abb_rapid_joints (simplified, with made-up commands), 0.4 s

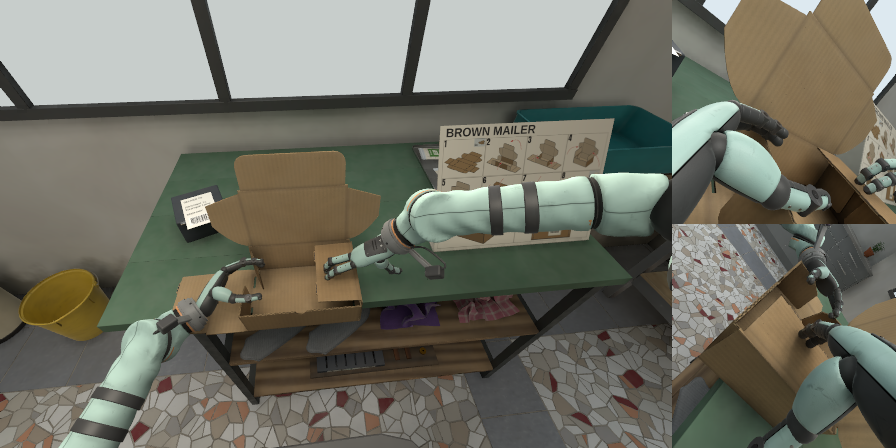R joints 80 61 -92 109 108 -36 -25, 438 -104 919, 12 -1 -99, 4 100 0, 81, tips 13 -31 89, 19 111 89, 4 111 90. L joints 6 23 -13 97 124 -42 5, 445 107 921, 1 -100 -4, -99 -1 -11, 63, tips 20 -3 105, 18 -79 106, 8 -78 106. Torso joints 283. Base. Head -6 41. Camera 116 -10 1413, 69 -8 -72, -11 -99 1
T_ROB_R: MoveAbsJ [80.4,60.8,-91.7,108.7,107.6,-35.9,-25.2], v10, fine, tool0;
T_ROB_R: g_MoveTo 80.6;
T_ROB_R: Set_thumb [12.8,-31.4,89.0];
T_ROB_R: Set_index [19.0,111.5,88.7];
T_ROB_R: Set_middle [4.0,111.4,89.9];
T_ROB_L: MoveAbsJ [5.5,23.5,-12.8,97.4,124.1,-42.1,5.3], v10, fine, tool0;
T_ROB_L: g_MoveTo 62.7;
T_ROB_L: Set_thumb [19.8,-3.1,105.1];
T_ROB_L: Set_index [18.0,-79.2,105.5];
T_ROB_L: Set_middle [7.7,-77.6,105.9];
Set_torso [283.2];
Set_base [0.0,0.0,0.0];
Set_head [-6.2,41.4];

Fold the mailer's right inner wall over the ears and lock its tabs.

T_ROB_R: MoveAbsJ [76.1,56.7,-89.8,99.2,121.6,-41.6,-35.8], v100, fine, tool0;
T_ROB_R: Set_thumb [13.0,-30.8,89.2];
T_ROB_R: Set_index [16.9,109.8,90.2];
T_ROB_R: Set_middle [3.7,110.7,90.5];
T_ROB_L: MoveAbsJ [5.4,22.8,-12.5,96.2,125.1,-42.9,4.5], v20, fine, tool0;
T_ROB_L: g_MoveTo 66.8;
T_ROB_L: Set_thumb [13.2,-0.8,104.7];
T_ROB_L: Set_index [17.6,-79.4,105.5];
T_ROB_L: Set_middle [3.8,-79.8,105.7];
Set_torso [282.3];
Set_base [0.1,-0.1,0.0];
